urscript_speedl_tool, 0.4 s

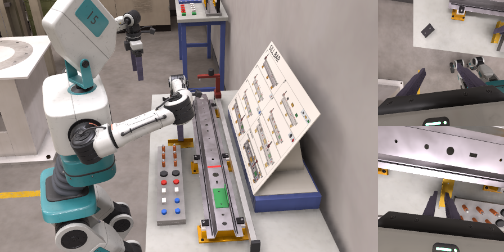R -63 944 1367, 1 100 0, 7 0 -100, 24. L -261 769 1639, 0 100 0, 33 0 -95, 102. Base. Camera 982, -2 55 84, 100 3 0

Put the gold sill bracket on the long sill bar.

speedl(in_tool([-0.002, 0.000, 0.040, 0.00, 0.00, 0.00]), a=5) # right
rq_move(207) # right
speedl(in_tool([0.000, 0.000, 0.000, 0.00, 0.00, 0.00]), a=5) # left
rq_move(51) # left
set_base([0.000, 0.000, 0.000])
